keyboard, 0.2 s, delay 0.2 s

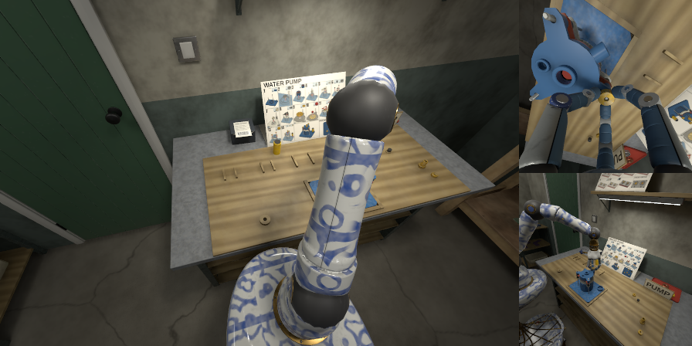R 316 536 529, 0 100 1, -23 -1 97, 19, tips 0 -17 146, 17 9 147, -15 8 146. Base. Camera 704, 0 77 64, 100 0 0

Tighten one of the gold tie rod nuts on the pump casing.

> a1 s1 e24 x15
